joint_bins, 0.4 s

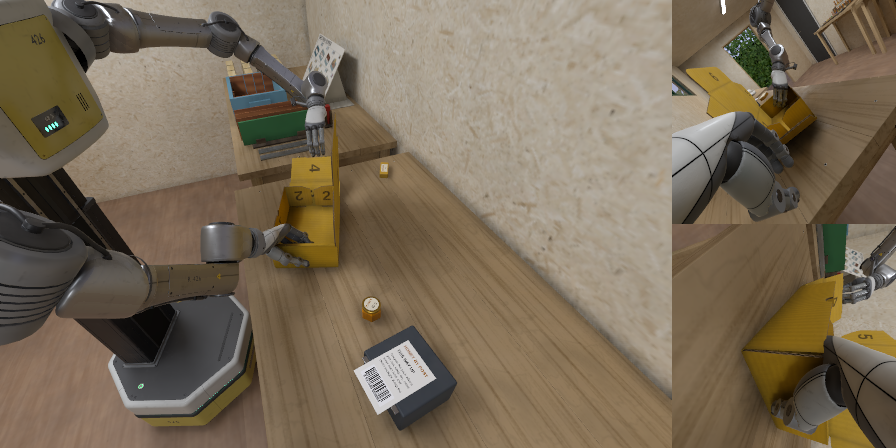R joints 64 50 -114 98 -38 -28 62, 608 -124 29, 71 -10 -70, 7 100 -7, 3, tips 17 42 133, 25 62 134, 5 62 134, -12 62 131. L joints 57 63 -96 62 -13 60 55, 620 332 86, 6 -26 -96, 3 97 -26, 26, tips 15 -30 133, 25 -71 135, 6 -73 135, -11 -75 132. Torso joints 823. Base. Camera 718 -643 614, -4 74 -67, 100 0 -6

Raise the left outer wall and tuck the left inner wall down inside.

128 128 128 129 128 128 128 0 128 128 128 128 128 128 128 128 128 128 128 128 126 125 123 132 136 117 118 76 128 130 128 128 126 128 128 127 128 128 128 128 127 128 128 128
